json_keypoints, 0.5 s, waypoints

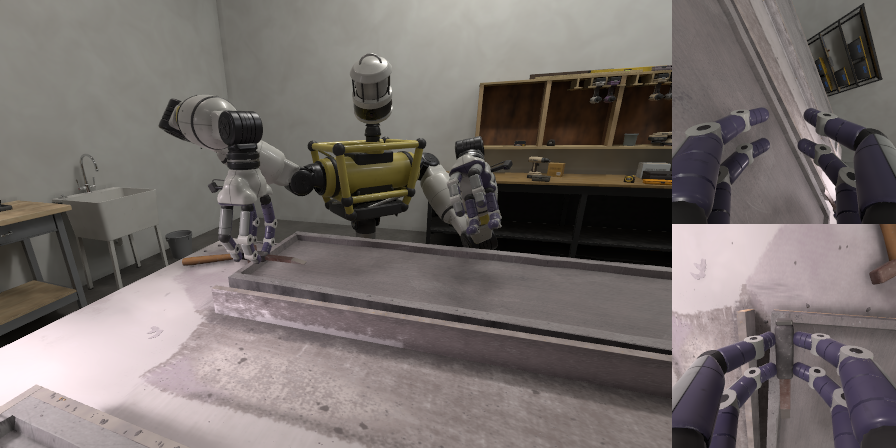R 515 -675 147, -1 -3 -100, -75 66 -1, 25, tips 29 -24 234, 29 26 234, -29 26 234, -29 -24 234. L 786 -110 233, 67 -59 -45, -1 -61 79, 57, tips 29 45 234, 29 -38 235, -29 -38 235, -29 38 235. Camera 1395 -816 488, -87 40 -30, 43 90 -3
{"right": {"points": [516.0, -671.5, 267.1, 531.4, -689.6, 147.4, 497.9, -659.9, 147.0], "thumb": [29.5, -24.0, 234.0], "index": [29.5, 26.4, 234.1], "middle": [-29.5, 26.3, 234.1], "ring": [-29.5, -24.1, 233.9]}, "left": {"points": [704.9, -39.3, 286.3, 785.3, -133.5, 263.2, 786.2, -86.6, 202.5], "thumb": [29.5, 44.6, 234.5], "index": [29.5, -37.8, 234.7], "middle": [-29.5, -37.8, 234.7], "ring": [-29.5, 37.7, 234.7]}}

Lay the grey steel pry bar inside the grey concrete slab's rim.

{"right": {"points": [546.8, -559.4, 255.6, 557.3, -570.1, 135.6, 536.3, -549.0, 135.6], "thumb": [29.5, -7.9, 227.4], "index": [29.5, 3.5, 225.2], "middle": [-29.5, 2.7, 225.3], "ring": [-29.5, -0.7, 224.4]}, "left": {"points": [755.2, -82.8, 289.0, 838.0, -168.6, 252.6, 823.3, -132.2, 196.9], "thumb": [29.5, 37.8, 234.7], "index": [29.5, -38.1, 234.9], "middle": [-29.5, -38.1, 234.9], "ring": [-29.5, 38.0, 234.9]}}
